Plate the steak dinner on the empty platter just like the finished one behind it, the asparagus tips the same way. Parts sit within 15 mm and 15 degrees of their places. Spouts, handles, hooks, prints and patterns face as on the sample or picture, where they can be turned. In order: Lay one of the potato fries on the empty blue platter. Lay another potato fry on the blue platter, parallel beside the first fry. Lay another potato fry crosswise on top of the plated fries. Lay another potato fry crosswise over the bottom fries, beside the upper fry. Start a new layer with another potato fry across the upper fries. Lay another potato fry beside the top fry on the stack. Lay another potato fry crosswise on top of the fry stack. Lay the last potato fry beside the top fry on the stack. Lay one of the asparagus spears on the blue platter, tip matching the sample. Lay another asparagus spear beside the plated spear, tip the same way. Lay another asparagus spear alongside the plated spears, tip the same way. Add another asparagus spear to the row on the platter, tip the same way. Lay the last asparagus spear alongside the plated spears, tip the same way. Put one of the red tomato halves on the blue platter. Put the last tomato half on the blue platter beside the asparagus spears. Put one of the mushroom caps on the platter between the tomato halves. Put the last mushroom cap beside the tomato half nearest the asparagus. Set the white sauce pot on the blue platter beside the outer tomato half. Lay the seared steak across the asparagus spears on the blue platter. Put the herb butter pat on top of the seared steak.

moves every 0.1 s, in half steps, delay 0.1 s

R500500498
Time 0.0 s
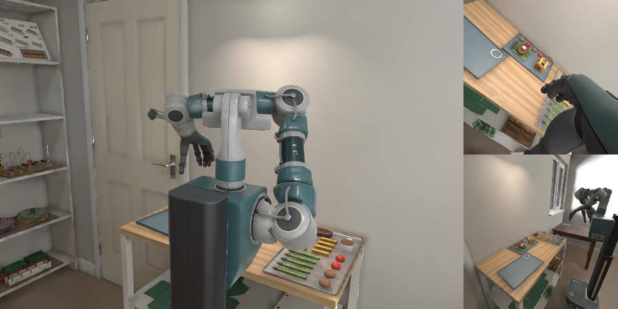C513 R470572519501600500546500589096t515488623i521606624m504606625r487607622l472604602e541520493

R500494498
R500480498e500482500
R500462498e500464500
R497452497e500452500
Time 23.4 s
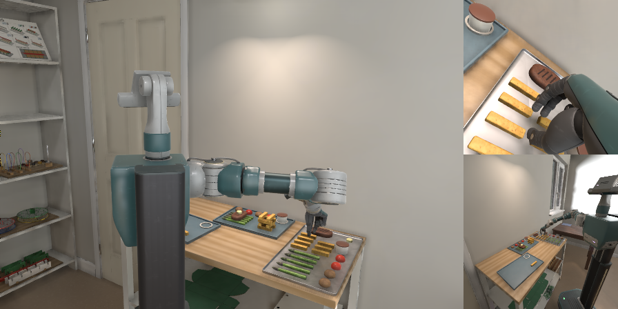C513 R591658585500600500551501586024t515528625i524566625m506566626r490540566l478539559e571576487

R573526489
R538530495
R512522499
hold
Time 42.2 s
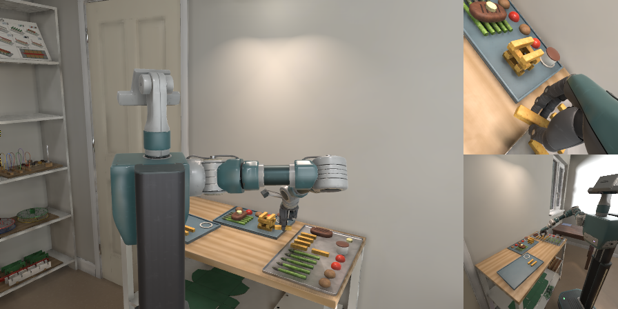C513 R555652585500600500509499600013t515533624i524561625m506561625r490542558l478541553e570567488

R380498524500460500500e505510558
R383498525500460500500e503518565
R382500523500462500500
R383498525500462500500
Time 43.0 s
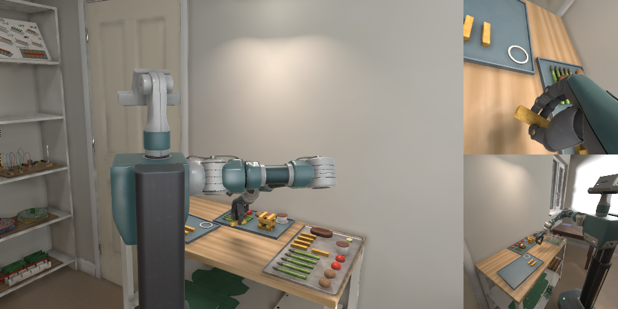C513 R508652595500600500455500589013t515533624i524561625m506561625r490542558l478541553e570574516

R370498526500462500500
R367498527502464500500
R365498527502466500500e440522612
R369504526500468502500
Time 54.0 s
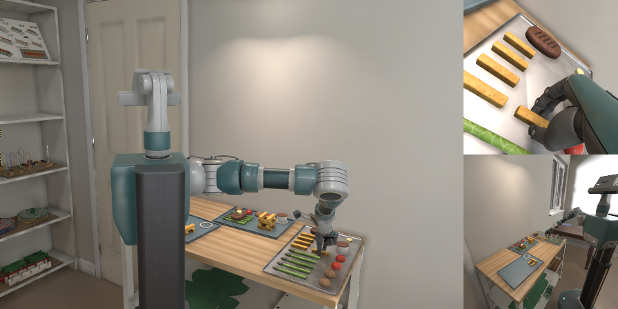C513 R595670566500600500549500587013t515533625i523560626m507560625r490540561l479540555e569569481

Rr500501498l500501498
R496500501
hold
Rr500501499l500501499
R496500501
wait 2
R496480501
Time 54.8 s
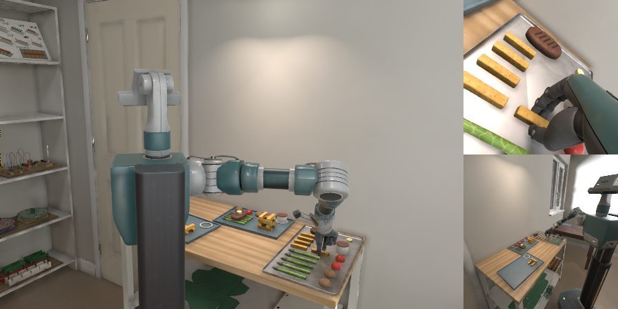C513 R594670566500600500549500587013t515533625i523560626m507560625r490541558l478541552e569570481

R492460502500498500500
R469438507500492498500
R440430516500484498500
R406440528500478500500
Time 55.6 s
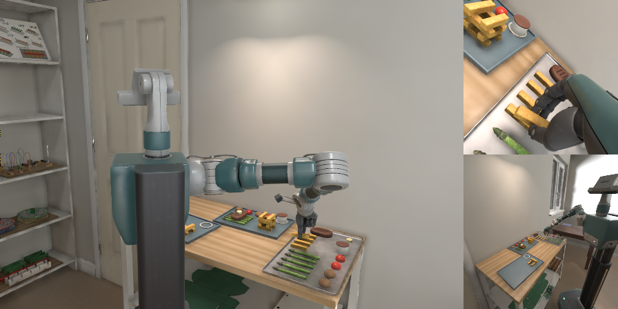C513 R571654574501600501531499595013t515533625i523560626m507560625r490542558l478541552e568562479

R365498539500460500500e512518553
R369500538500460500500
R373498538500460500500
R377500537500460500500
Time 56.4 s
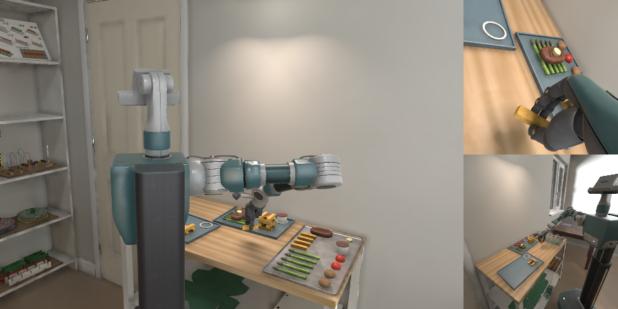C513 R524654588501600500481500598013t515533625i523560626m507560625r490542558l478541552e571570505

R379498536500460500500
R375498537500460500500
R371498538500460502500
R369498538502462501500
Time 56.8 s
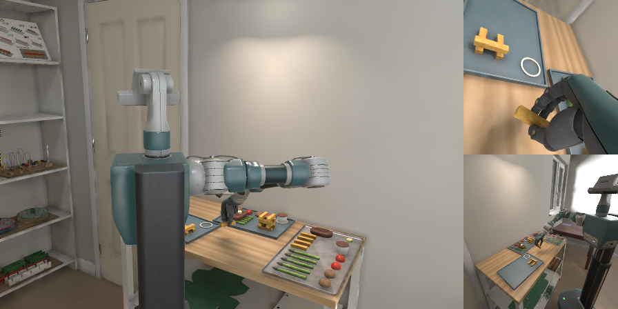C513 R497654597501600500452501587013t515533625i523560626m507560625r490542558l478541552e568576525

R367498539502464500500e445526609
R367498537502466500500e430518613
R367498539502468500500e422518606
R377510535500472500500e419524593
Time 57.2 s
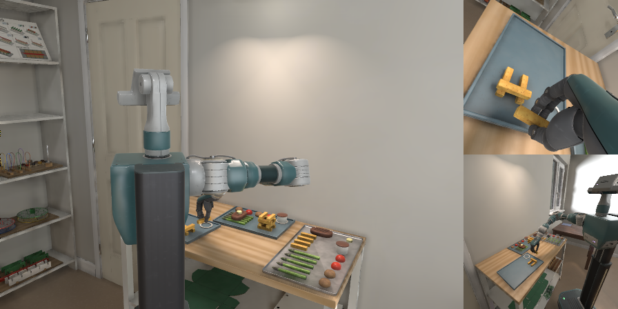C513 R470654605500600500431500572013t515533625i523560626m507560625r490542558l478541552e556582548

R392522529500478500500e425526575
R428536519500486502500e442520550
R463540509502492501500e469520524
R488526503
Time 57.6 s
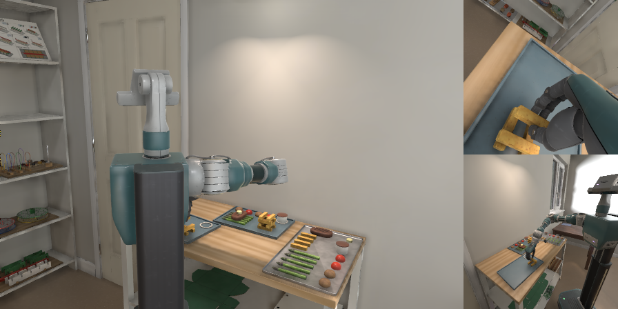C513 R449659612500600499420501560013t515533625i523560626m507560625r490542558l478541552e541587564

R498510499502498500500t500508498i500496499m499496499r499501499
hold
R499498496500500500500
hold
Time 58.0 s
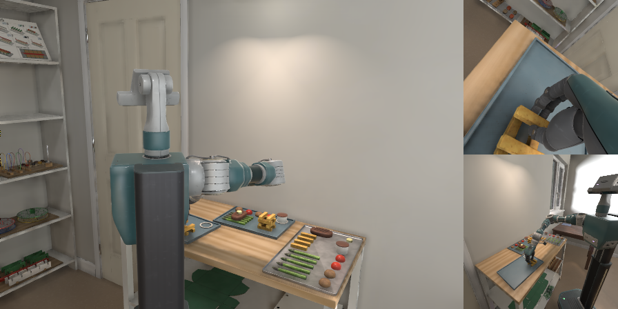C513 R448662612500600500419500558012t515533625i524560626m506560626r490542557l478541552e539588565

R499502496
R499506496
R499508494
R499510496
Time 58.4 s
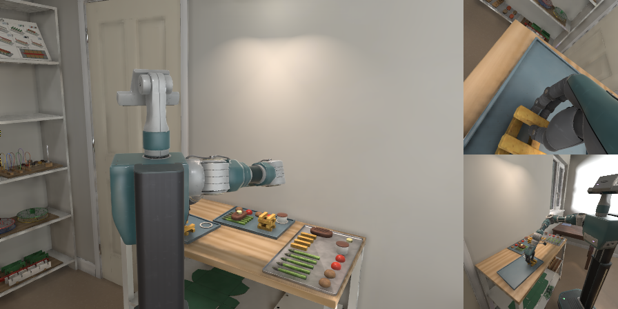C513 R448663612500600500419500559012t515533625i524560626m506560626r490542557l478541552e539589565

R500510498
R498510500
R498510500
R498510500
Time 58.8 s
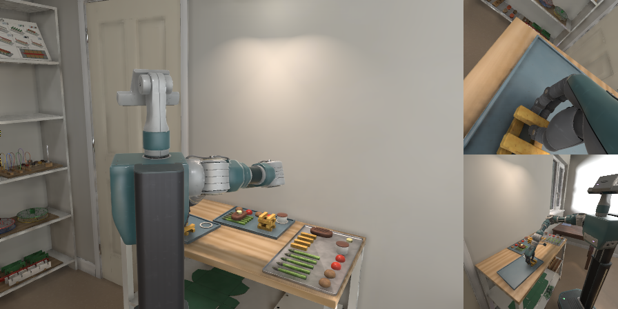C513 R448665612500600500419500559012t515533625i524560626m506560626r490542557l478541552e539590565

R500508498
R499498496
hold
hold
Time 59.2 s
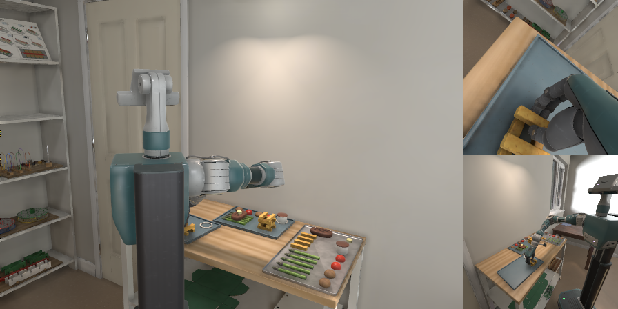C513 R448666612500600500419500559012t514533625i524560626m506560626r490542557l478541552e539590565

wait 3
R500498498t501505499i500498500m500498499
R500496498t500501500i500499500m500499500
R500492498t500499500i500501500m500501500
R498488499t500499500i500502500m500502500
R498476499t500498500m500502500
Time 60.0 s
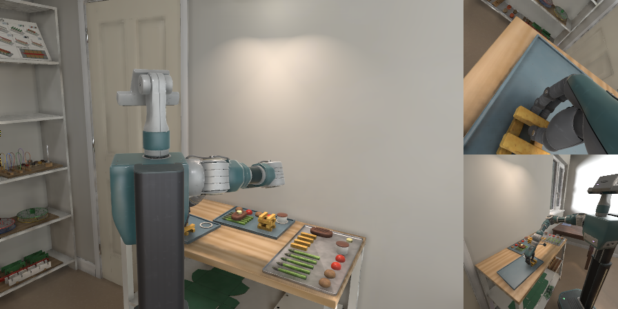C513 R448665612500600500419500559014t514532625i524560626m506561626r490542557l478541552e539590565

R499466496t500498500i500503500m500503500
R509450496500504500500t500495500i500506500m500505500r500500502l500500502
R523438495500510500500t500497499i500505499l500499504
R560438494500518500500i500503499m500502499r500498506
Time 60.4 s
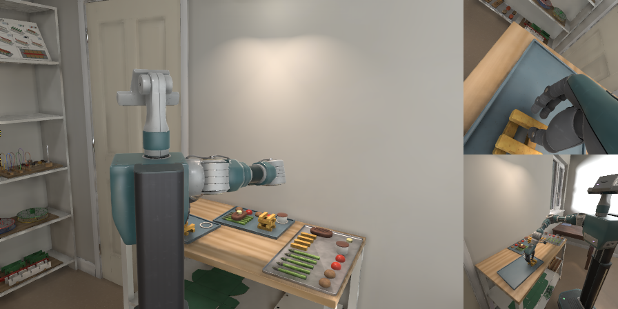C513 R448659612500600500419500559020t514529625i524564626m506564626r490542557l478541552e541587564

R597448492500524500500r500499504l501497504
R625466492500530500500t501500500r500500504l501499503
R635482489500534500500r500500502l501499503
R634496492498538500500r500500502
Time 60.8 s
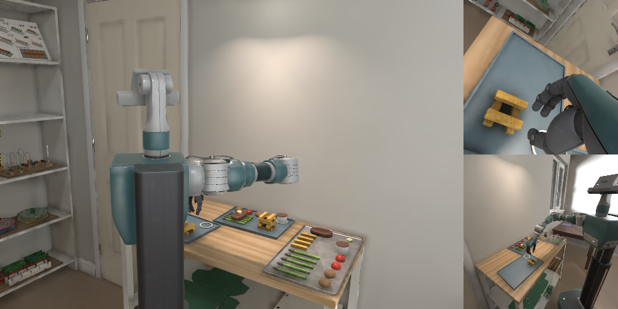C513 R466648612500600501430499571025t514527624i524567625m506566625r490541563l478539557e553582553

R630500493498538500500r500500502
R624500494500540498500r500500502
R621500492500540498500
R617498491500540500500r500499501
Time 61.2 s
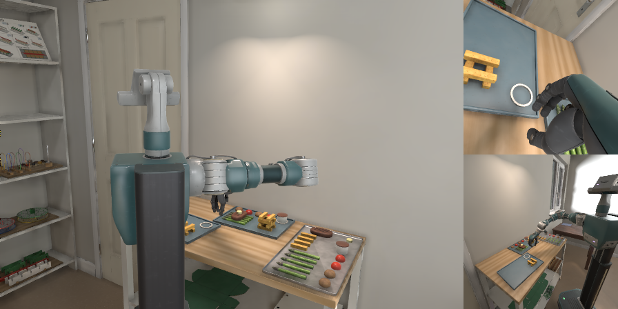C513 R489648611499600500448500585025t515527624i524567625m506566625r490541565l479539559e564578535

R615500492500540500500
R613500492500540500500
R613500492500540500500
R614500494500540500500e513490448
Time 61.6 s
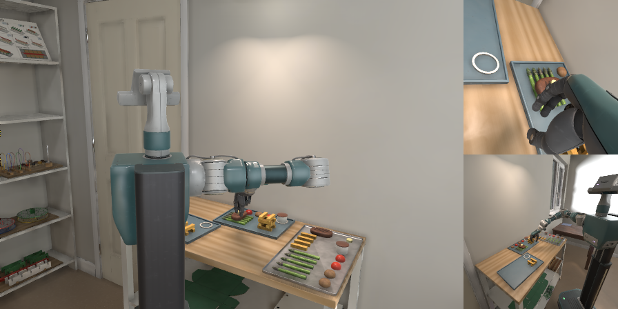C513 R516648609500600500477500597024t515527624i524567625m506566625r490540566l479539559e569574521

R616498494500540500500e510494453
R618498493500540500500e507496457
R621498492500540500500e506494462
R625502492500540498500
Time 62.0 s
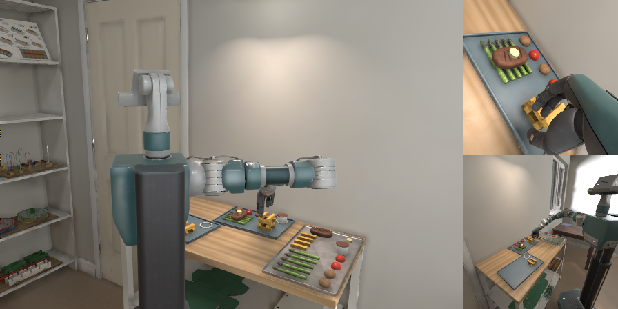C513 R540648608499600500505500600024t515527624i524567625m506566625r490540566l479539559e571572511

R630504493500540498500
R634512492500538500500
R632522494500534500500
R618542493500530500500
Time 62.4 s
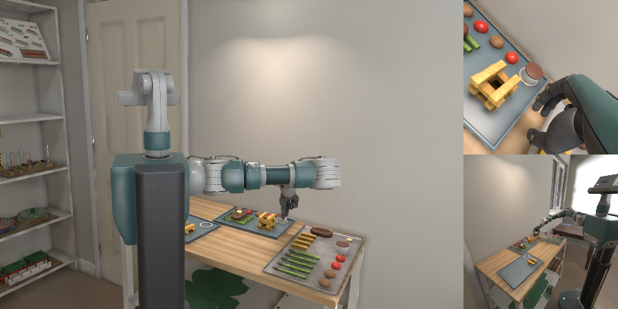C513 R566649607500600500531500595024t515527624i524567625m506566625r490540566l479539559e571571506

R593558495500524498500
R557562497500518498500
R524552498500512498500
R504530499
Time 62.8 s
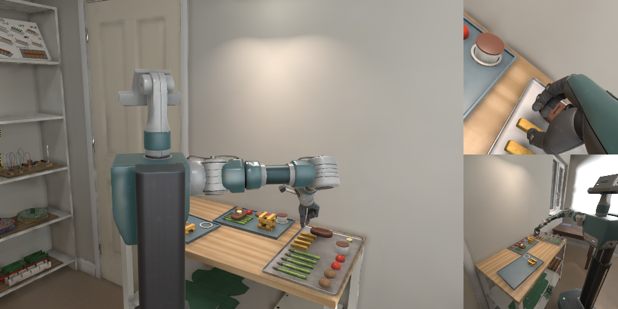C513 R586659606500600500547500588024t515527624i524567625m506566625r490540566l479539559e571572510

hold
hold
hold
hold
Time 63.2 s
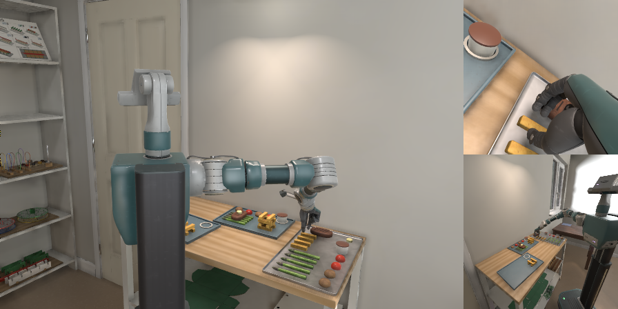C513 R587663606500600500550500587024t515527624i524567625m506566625r490540566l479539559e571573512

hold
R496502499
R496506499
R496510499
R496512499
R496512499
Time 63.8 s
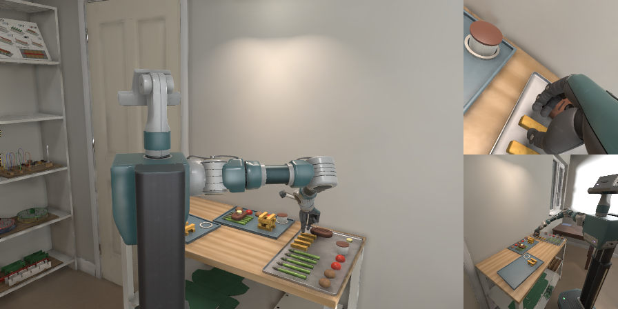C513 R586664606500600500550500587024t515527624i524567625m506566625r490540566l479539559e571573513

R497510497
R499510496
R499510496
R498510499
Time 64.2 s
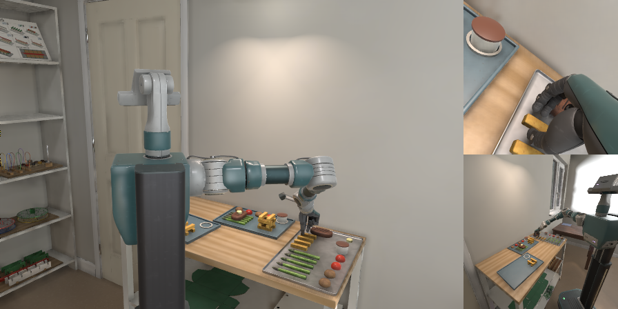C513 R586667606500600500549500587024t515527624i524567625m506566625r490540566l479539559e571573514

R498510499
R500510498
R501510498
R502510500
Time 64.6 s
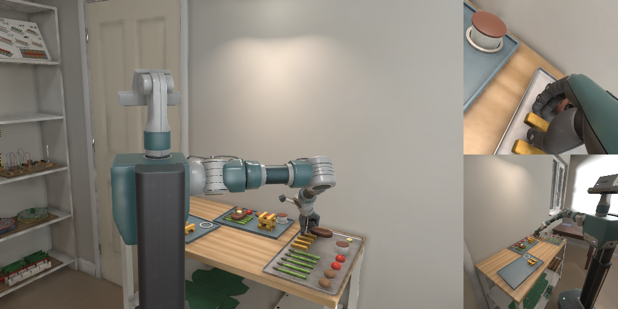C513 R586669606500600500550500587024t515527624i524567625m506566625r490540566l479539559e570574515

R502508500
R497498497
R500498498
hold
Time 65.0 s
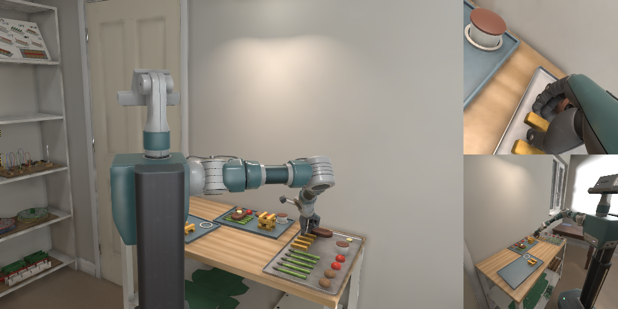C513 R587670606500600500549500587025t515527624i524567625m506566625r490540566l479539559e570574516

hold
Rt499500500
hold
Rt499502500i500499500m500499500
Rt500505500i500496500m500496500
hold
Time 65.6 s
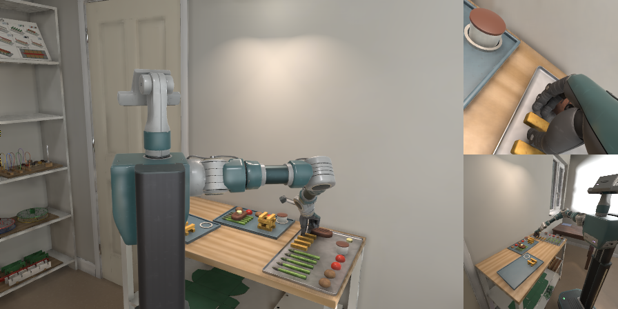C513 R587670607500600500549500587024t515527624i524567625m506566625r490540566l479539559e570574516

Rt500505500i500496500m500496500
Rt500504500i500496500m500496500
Rt500504500i500496500m500496500
Rt500499500i499495500m500495500
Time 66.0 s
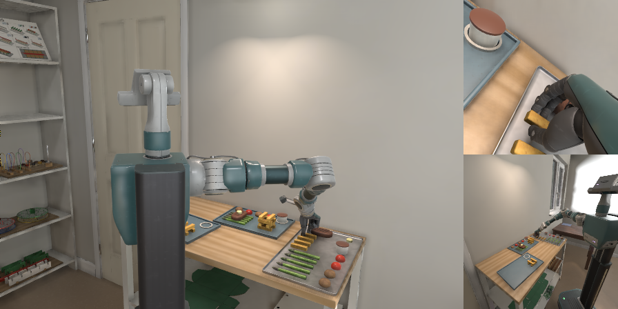C513 R587670606500600500550500587015t515532625i524562625m506562625r490540566l479539559e570574516

Rt500504498i499499499m500499499r500500499
Rt501509497i499498499m500498498r500500497l500501498
Ri500500499m500500499l501500497
Ri500497499m500497499r500500497
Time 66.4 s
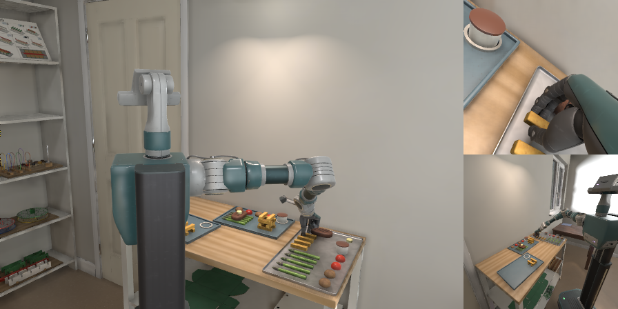C513 R587670607500600500550500587014t515532624i524560625m506560625r490540566l479539559e570574516

Rr500500497l501501498
Rt500506499l501500498
Ri499496499r500500497l500500498
Rl500500498
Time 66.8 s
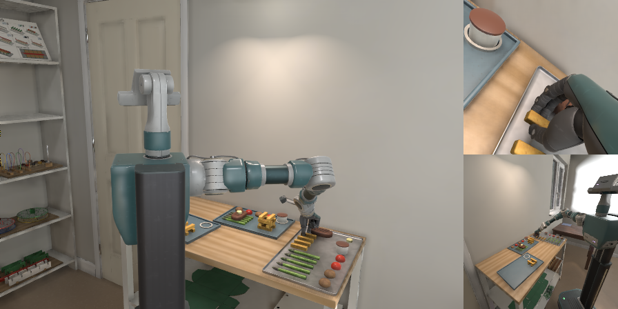C513 R587670607500600500550500587013t515534624i524561625m507561625r490540561l479540555e570574516

hold
R499498496r500501498l500501498
R499498494
hold
R497498497
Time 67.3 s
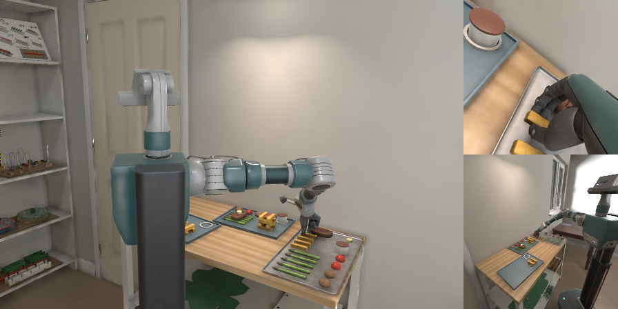C513 R587670606500600500550500587013t515533625i524561625m507561625r490541559l478540553e570574516

Rt501507498r500501499l500501500
hold
R498490499
R495474497
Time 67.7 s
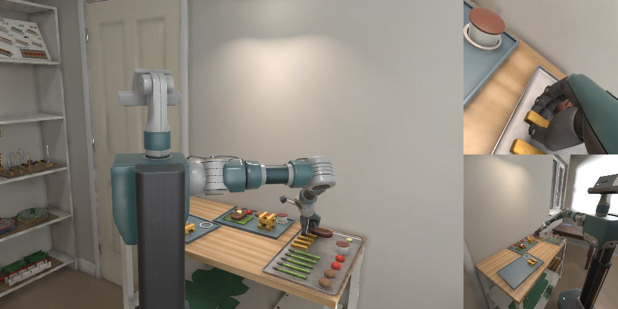C513 R587670606500600500550500587013t515534624i524561625m507561625r490542558l478541552e570574516

R489452496
R469428497
R442416497
R405424497
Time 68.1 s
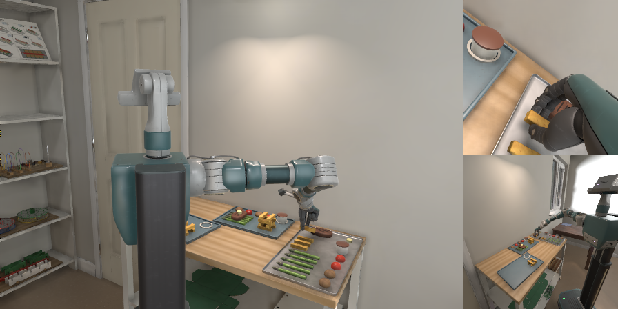C513 R585662606500600500550500587013t515534624i524561625m507561625r490542558l478541552e571572511

R380442497499502502500
R364462499
R360478499498502500500
R358492500
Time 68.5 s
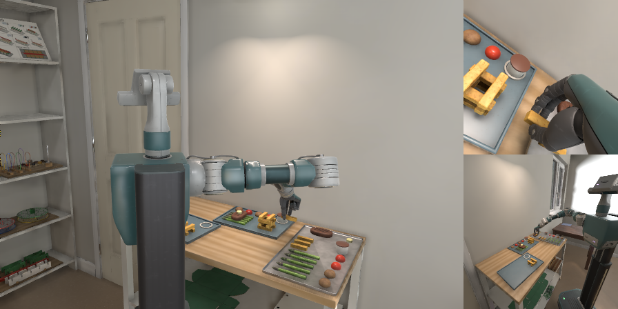C513 R560649606500600500551500586013t515534624i524561625m507561625r490542558l478541552e571571508

R358496500498502500500
R358500500498502500500
R358500500498502500500
R358500500498502500500
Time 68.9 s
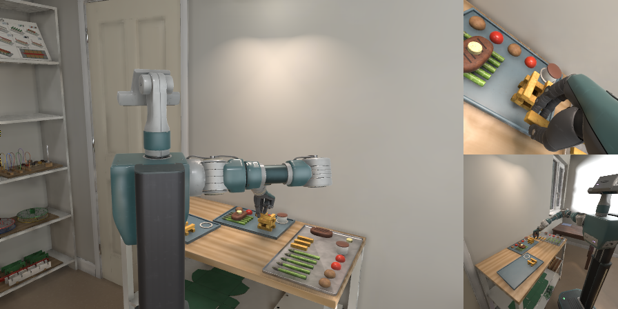C513 R532648607500600500552500585013t515534624i524561625m507561625r490542558l478541552e569574520

R358498500500502500500e463526599
R360498499500502500500e449524606
R360498499500502500500
R360500498498502500500
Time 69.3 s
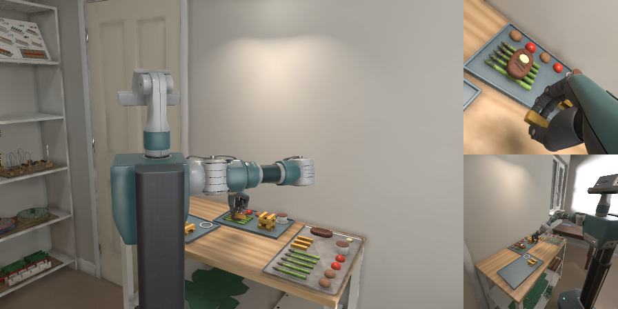C513 R504648607500600501554499584013t515534624i524561625m507561625r490542558l478541552e562580540

R360500498498502500500
R360500499e402526601
R360500499500502498500e391524595
R360500499500502498500e381520587
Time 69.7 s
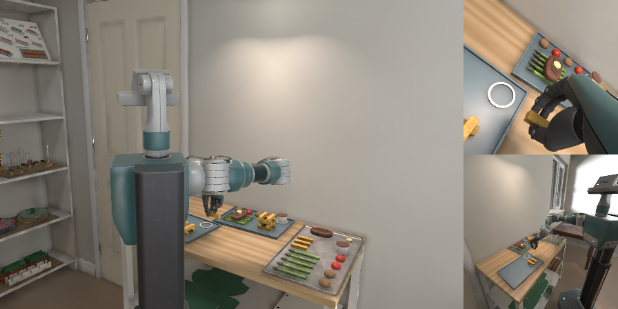C513 R476648608500600500555500584013t515534624i524561625m507561625r490542558l478541552e545586561

R365506501
R377520500500502500500
R401534498
R438544498
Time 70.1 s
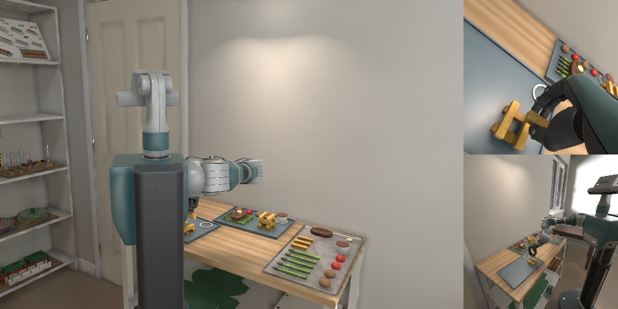C513 R450651608500600500556500583013t515534624i524561625m507561625r490542558l478541552e521591576

R473540498
R493524497
hold
R498498499
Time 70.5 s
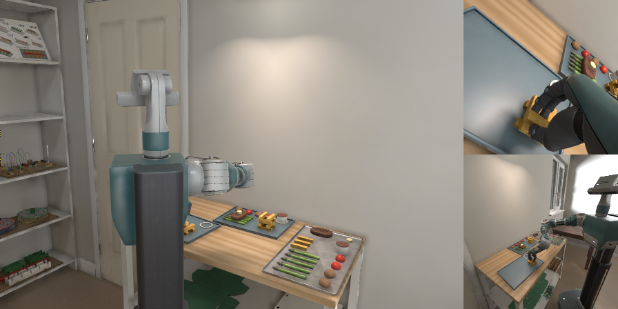C513 R445657608500600500556500583013t515534624i524561625m507561625r490542558l478541552e512596578

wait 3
R500500498
R500504498
R499510496
R497512497e498498500
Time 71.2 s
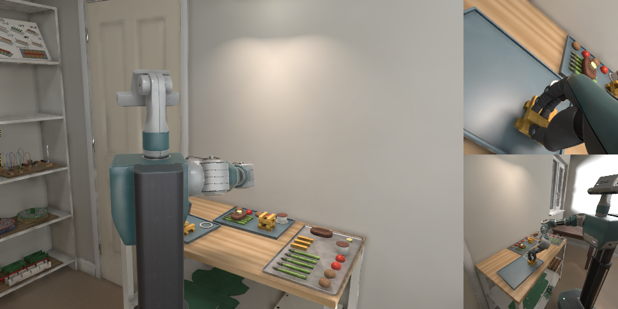C513 R445658608500600500556500583013t515534624i524561625m507561625r490542558l478541552e512596578

R500510498
R502508500
R503510497t500507498i500498499m499496498r500501500
R503510497
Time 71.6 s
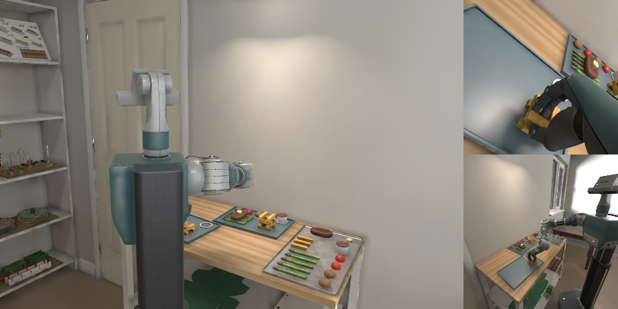C513 R445660608500600500556500583013t515534624i524561625m507561625r490542558l478541552e512596578

R501510498
hold
R500498498
hold
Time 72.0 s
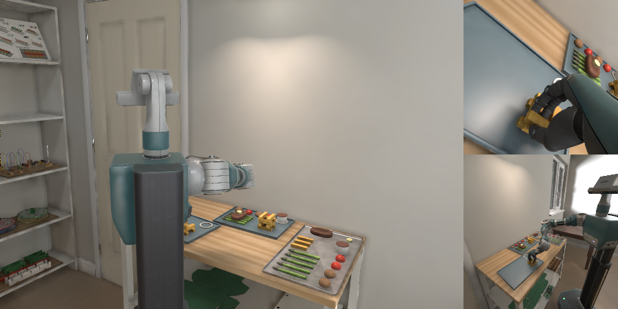C513 R446661608500600500556500583012t515533624i524561625m506560625r490542558l478541553e513597578

hold
hold
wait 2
Rt500505499i500498500m500498499
R499496496t500501500i500499500m500499500
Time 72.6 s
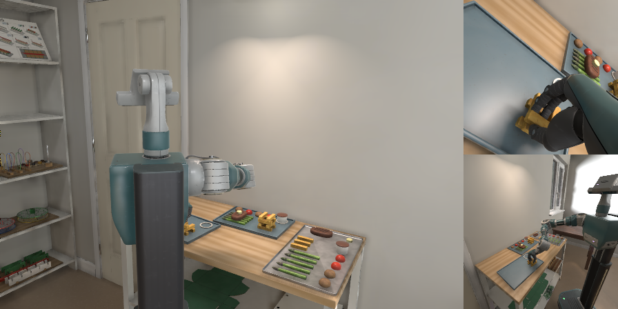C513 R446661608500600500556500583013t515533624i524561625m506560625r490542558l478541553e513597578

R499492496t500499500i500501500m500501500
R500488498t500499500i500502500m500501500
R498478499t500498500i500503500m500502500
R501466498t500497500i500503500m500503500
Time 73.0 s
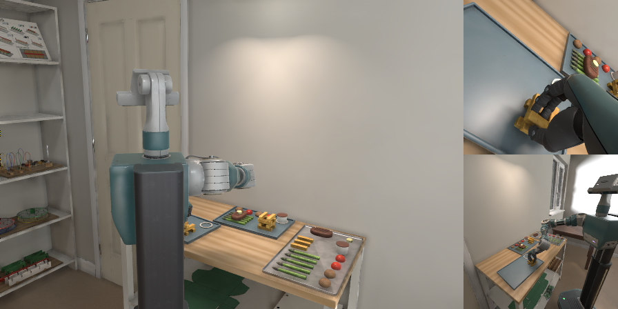C513 R446660608500600500556500583015t515532625i524562625m506562625r490542558l478541553e513596578

R517456494t500496500m500503500
R539454493m500503500r500500503l500500502
R578464490r500500504l501497503
R612478486i499501500r500498506l501498504e608470452
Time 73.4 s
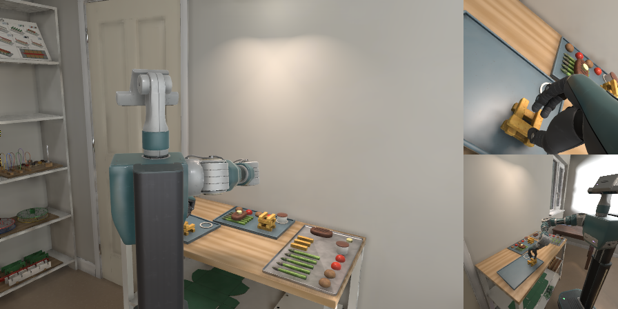C513 R451651607500600500556500583022t515528625i524565625m506565625r490542559l478541553e517593577

R632490484500498500500l500500503e626470432
R636496483r500498503l500500503e623470418
R636500485500498500500r500500502e618472405
R636500485502498500500r500500502e611472392
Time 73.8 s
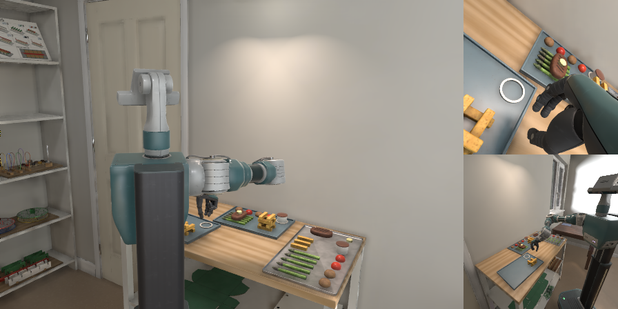C513 R474650605500600500555500583023t515528625i523566625m506566625r490540564l478540557e540587565

R636498485l500500501e599468385
R638498484500498500500l500500501
R638498484500498500500
R638500484500496500500
